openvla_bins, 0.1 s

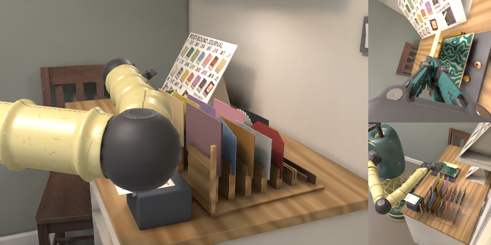R -150 -87 1265, 3 12 99, 16 98 -12, 1. Base. Camera 463, 0 -95 -31

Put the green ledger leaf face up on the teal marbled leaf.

128 131 129 128 128 128 0 128 128 128
